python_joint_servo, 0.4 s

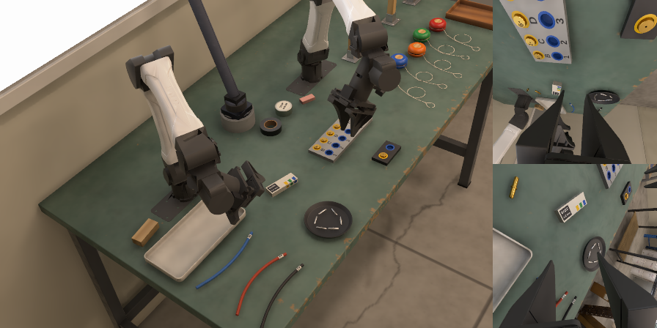R joints -25 -17 135 55 46 9, 261 -258 98, 36 60 -72, 38 61 70, 63. L joints 34 18 90 59 57 -65, 348 38 102, -15 -56 -82, 97 -22 -2, 31. Camera 903 -954 1081, -49 53 -69, 78 61 -9
right.servo_j([-0.432, -0.291, 2.360, 0.968, 0.808, 0.162])
right.gripper.move(0.063)
left.servo_j([0.585, 0.306, 1.577, 1.038, 0.993, -1.138])
left.gripper.move(0.031)

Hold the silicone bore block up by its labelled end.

right.servo_j([-0.311, -0.305, 2.335, 0.972, 0.871, 0.012])
right.gripper.move(0.060)
